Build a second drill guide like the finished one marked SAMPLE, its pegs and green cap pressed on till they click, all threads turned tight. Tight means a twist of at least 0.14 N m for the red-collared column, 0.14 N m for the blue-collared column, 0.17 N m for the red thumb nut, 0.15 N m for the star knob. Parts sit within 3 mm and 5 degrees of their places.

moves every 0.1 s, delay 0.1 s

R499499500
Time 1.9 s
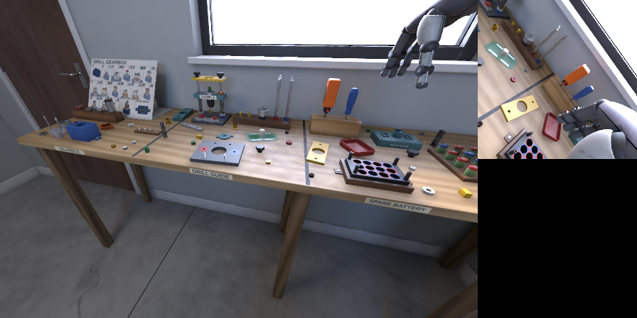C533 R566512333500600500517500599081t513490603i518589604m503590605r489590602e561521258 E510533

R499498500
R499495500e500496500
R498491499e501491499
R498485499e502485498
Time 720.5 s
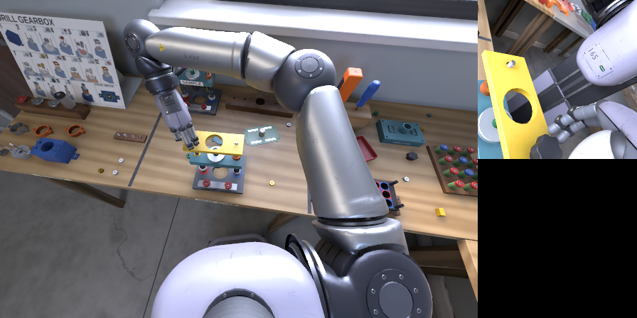C563 R467596317499600501549501413043t513512604i520567605m506567605r492534555e521550309 E494563

R500498499500424499500e476453469
R501499499500424499500e487453469
R501499500500424498500e499458473
R502499500500424498500
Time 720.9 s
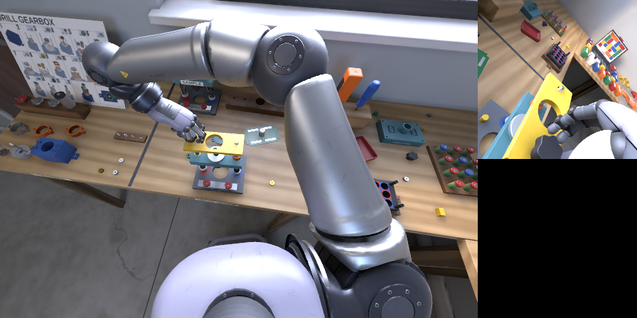C563 R467595317499600501597501478043t513512604i520567605m506567605r492534555e513536300 E494563

R501499500499424498500
R500499499499424499500
R500499499499425499500
R500499498500433500500
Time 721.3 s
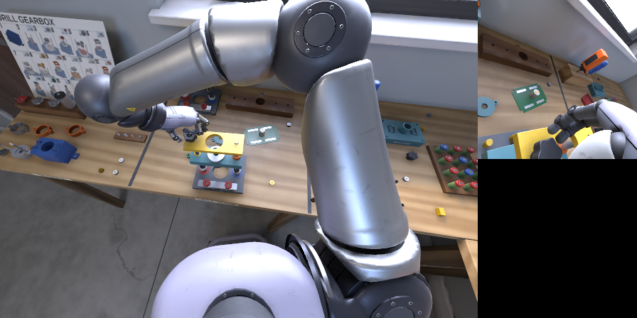C563 R467595317500600500582500557043t513512604i520567605m506567605r492534555e518527296 E494563

R500499498500444500500
R499499498500463500500
hold
hold
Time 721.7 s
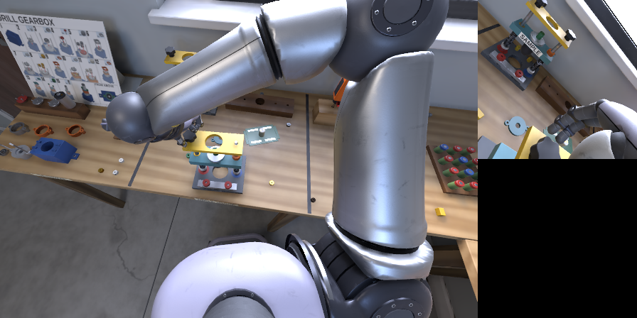C563 R467595317500600500530500595043t513512604i520567605m506567605r492534555e531524297 E494563

hold
hold
hold
hold
hold
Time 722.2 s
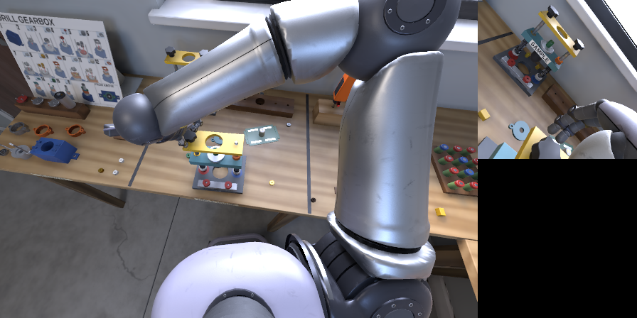C563 R467595317500600500524500597043t513512604i520567605m506567605r492534555e532524298 E494563

R501500500
R501499500
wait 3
Rt500505500i500495500m500496500
Rt500512500i500488500m500488500
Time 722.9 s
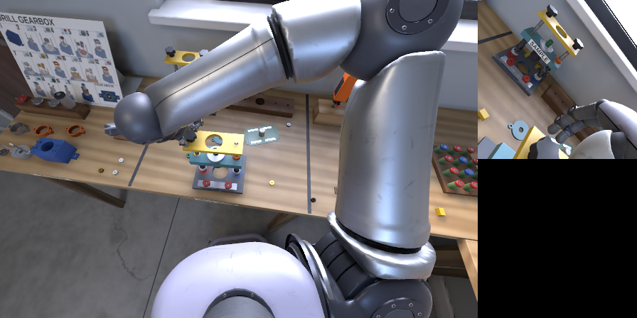C563 R468595317500600500524500597043t513512604i520567605m506567605r492534555e533524298 E494563

Rt500512500i500488500
Rt500502500i499498500m500499500
Rt501507499i499499499m500500499r500500499
Rt501514496i499496498m499496497r500500497
R500500500500502500500t502518495i499493498m499493497
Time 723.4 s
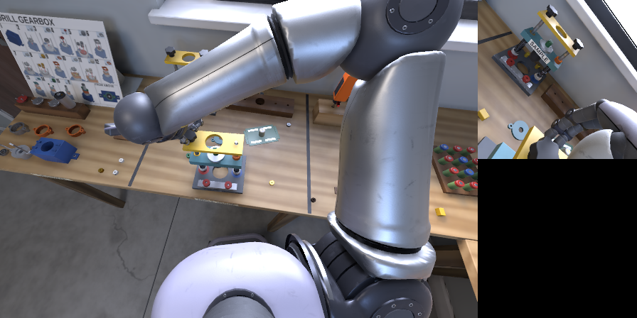C563 R468595317500600500524500597029t513518605i520559606m506560605r492534555e533524298 E494563

R500500500500513500500
R499500500500528500500t502517495i499491498m500492498r500500498
R499500501501546500500r500500498
R499500501501559500500r500500498
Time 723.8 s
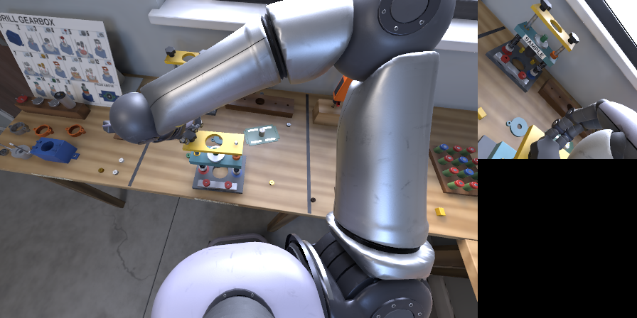C563 R467595317500600500535500594025t513521604i520558605m505559604r492534552e530524298 E494563

R499500500501568500500r500500498
R499500500500571500500
R500500500500573500500t503518495r500501498
R500500500500573499500e474518503
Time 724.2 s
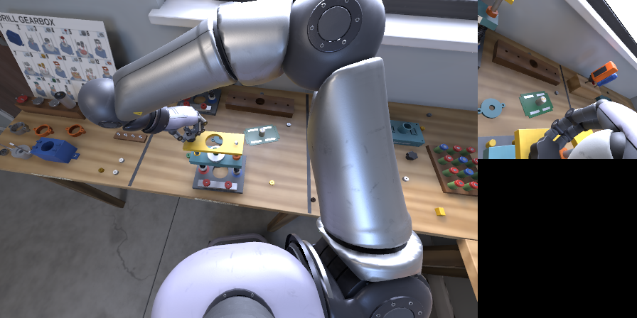C563 R468595317500600500586500551025t511520604i520557605m505559604r492534549e518527297 E494563

R500500500500573499500
R500500500500573499500
R500500500500574500500r500501499
R500500500500574500500e513515514
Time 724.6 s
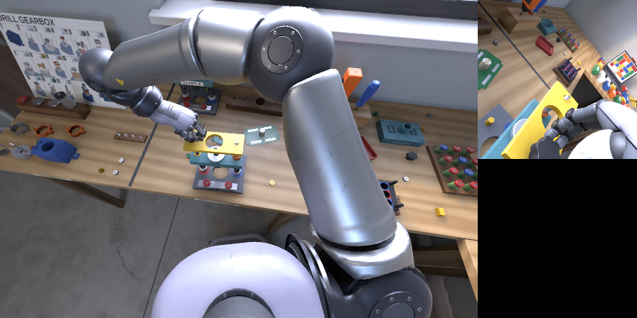C563 R468596317500600500597500474025t511520604i520557605m505559604r492535548e511533298 E494563

R500500500500574500500e527516519
R500500500500572500500e539517522
R500500500499566500500e546519523
R500500500499559500500e549520520
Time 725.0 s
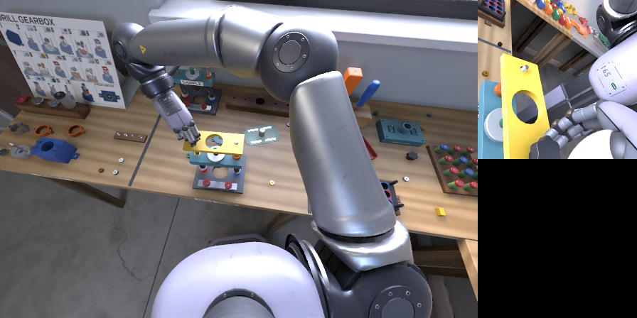C563 R468595317500600501549501413025t511520604i520558605m505559604r492536547e517537303 E494563

R500500500499554500500e550521517
R500500500500551500500e550521513
R500499500500550500500t505517495r500501499e550522510
R500499500500549501500e549517505
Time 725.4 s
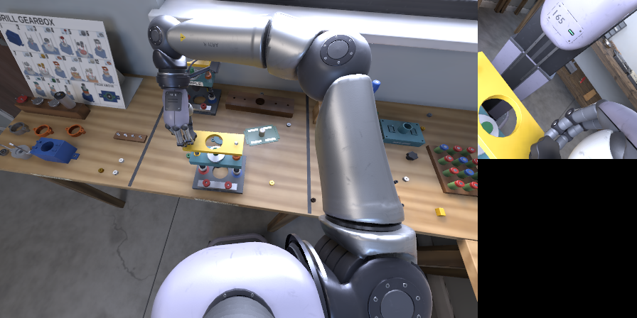C563 R467595317501600500489501401025t511521604i520557605m505559604r492536547e532544309 E494563

R500499500500549501500
R500499500500549501500
R500499499500549500500
R500499499500549500500t508516496i498490498
